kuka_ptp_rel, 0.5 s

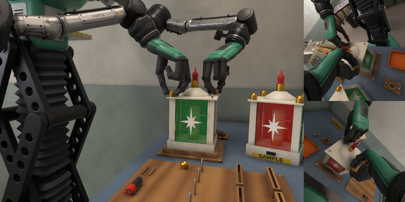R joints 17 18 -57 112 -4 -81 52, 372 26 975, 0 2 -100, 99 16 0, 13, tips 15 31 124, 24 59 126, 6 59 125, -9 40 66, -21 39 60. L joints 49 16 -42 51 74 -102 -112, 477 132 974, 1 0 -100, 69 72 1, 12, tips 16 -33 125, 24 -60 126, 6 -61 126, -10 -40 66, -21 -39 60. Torso joints 451. Base. Camera 523 -604 1028, -31 94 -13, 95 31 0

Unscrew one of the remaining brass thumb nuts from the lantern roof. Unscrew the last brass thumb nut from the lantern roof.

R: PTP_REL {A1 15.75, A2 13.57, A3 -4.78, A4 -6.09, A5 52.49, A6 24.36, A7 -59.05}
R: GRIP(0.0)
R: SET_thumb({thumb_x 2.8, thumb_y 18.5, thumb_z -6.0})
R: SET_index({index_x -2.1, index_y -9.9, index_z -3.1})
R: SET_middle({middle_x 0.0, middle_y -8.7, middle_z -2.7})
R: SET_ring({ring_x -0.8, ring_y -0.2, ring_z -5.6})
R: SET_little({little_x 0.7, little_y 1.1, little_z -5.4})
L: PTP_REL {A1 -22.89, A2 10.98, A3 14.10, A4 33.29, A5 -8.43, A6 26.60, A7 55.36}
L: GRIP(0.0)
L: SET_thumb({thumb_x 1.9, thumb_y -14.8, thumb_z -4.8})
L: SET_index({index_x -0.5, index_y 5.5, index_z -1.5})
L: SET_middle({middle_x -1.0, middle_y 6.1, middle_z -2.4})
L: SET_ring({ring_x 0.1, ring_y 0.0, ring_z -4.9})
L: SET_little({little_x 0.6, little_y -1.0, little_z -5.2})
